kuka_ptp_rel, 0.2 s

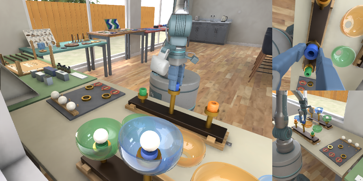R joints -50 9 122 0 48 120, 293 318 189, 0 0 -100, 94 35 0, 36. Torso joints 119. Base. Camera 737 805 484, -43 -79 -44, -88 47 1

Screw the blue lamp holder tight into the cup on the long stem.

PTP_REL {A1 0.12, A2 -0.07, A3 0.09, A4 0.03, A5 -0.03, A6 2.38}
GRIP(27.2)
